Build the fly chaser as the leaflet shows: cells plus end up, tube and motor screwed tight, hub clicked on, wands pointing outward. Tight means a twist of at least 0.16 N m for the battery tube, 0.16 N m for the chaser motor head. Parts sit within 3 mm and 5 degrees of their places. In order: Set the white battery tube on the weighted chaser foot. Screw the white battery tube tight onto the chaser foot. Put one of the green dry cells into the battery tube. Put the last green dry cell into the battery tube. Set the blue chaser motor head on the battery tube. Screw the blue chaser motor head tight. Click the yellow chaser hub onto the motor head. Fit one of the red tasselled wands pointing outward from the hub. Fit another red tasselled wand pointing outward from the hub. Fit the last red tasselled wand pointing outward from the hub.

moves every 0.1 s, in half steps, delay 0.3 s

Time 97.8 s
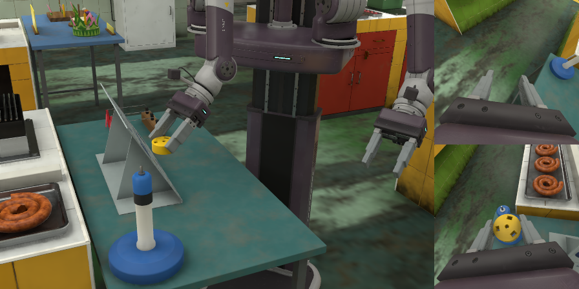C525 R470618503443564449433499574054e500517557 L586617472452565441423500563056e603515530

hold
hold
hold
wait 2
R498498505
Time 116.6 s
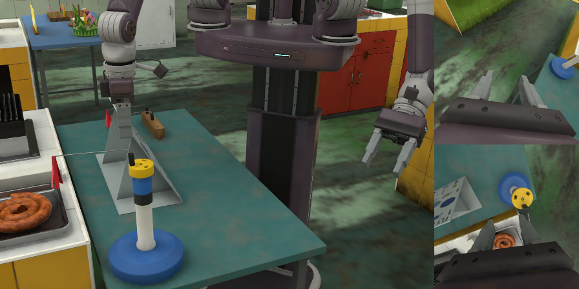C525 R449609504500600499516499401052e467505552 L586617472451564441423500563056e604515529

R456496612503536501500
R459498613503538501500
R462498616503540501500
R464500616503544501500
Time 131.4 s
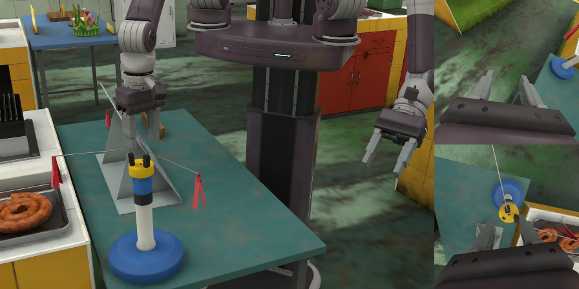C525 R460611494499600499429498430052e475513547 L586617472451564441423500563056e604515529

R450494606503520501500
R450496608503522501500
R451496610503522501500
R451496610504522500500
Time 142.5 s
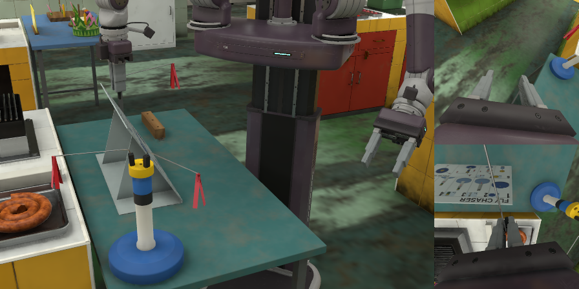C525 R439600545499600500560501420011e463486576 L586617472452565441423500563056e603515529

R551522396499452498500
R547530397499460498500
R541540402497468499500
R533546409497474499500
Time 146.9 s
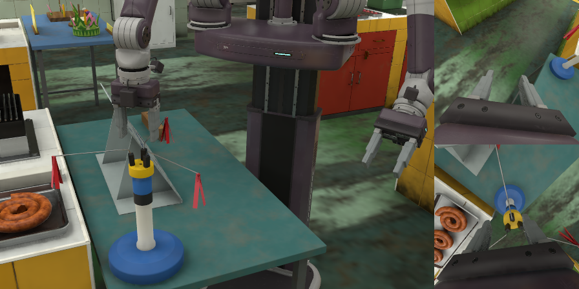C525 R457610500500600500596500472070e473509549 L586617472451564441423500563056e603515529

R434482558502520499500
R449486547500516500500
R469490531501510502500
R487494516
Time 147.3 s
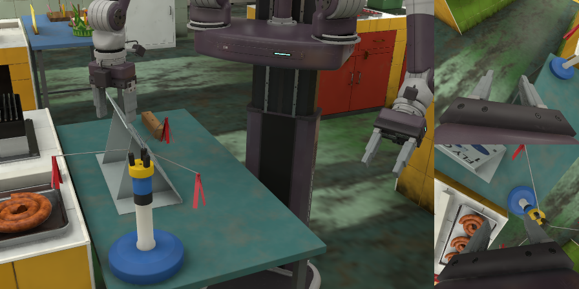C525 R441604513500600500590500457070e465501557 L586617472451564441423500563056e603515529

hold
hold
hold
hold
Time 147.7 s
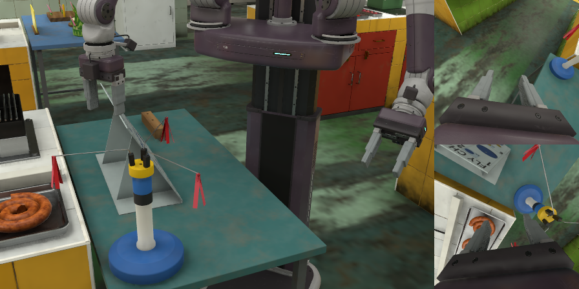C525 R436603518500600500588500452070e461499562 L586617472451564441423500563056e603515529

hold
hold
hold
hold
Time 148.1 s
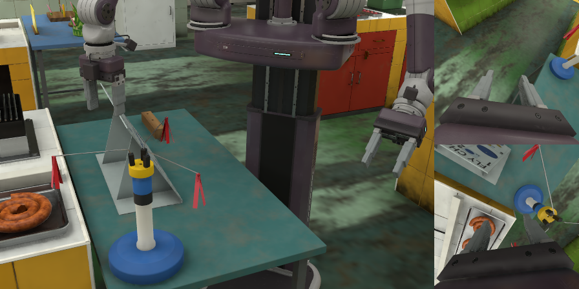C525 R436603518500600500588500452070e462499562 L586617472451565441423500563056e603515529

hold
hold
hold
hold
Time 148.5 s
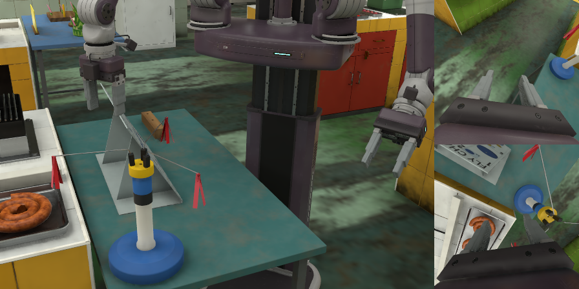C525 R436603518500600500588500452070e462499562 L586617472451565441423500563056e603515529

hold
hold
hold
hold
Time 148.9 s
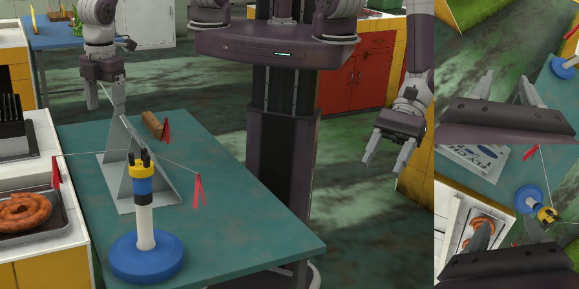C525 R436603518500600500588500452070e462499562 L586617472452565441423500563056e603515529

done
